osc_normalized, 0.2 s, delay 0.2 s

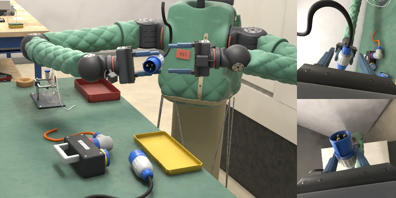R 759 4 310, -26 96 14, 0 14 -99, 48. L 700 39 314, 26 -96 -5, 0 6 -100, 70. Camera 2065 371 651, -91 -27 -32, -30 95 4

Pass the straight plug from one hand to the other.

[0.001, -0.001, -0.001, 0.000, 0.000, 0.000, 0.30, 0.029, -0.094, -0.009, 0.019, 0.001, -0.002, -0.27]
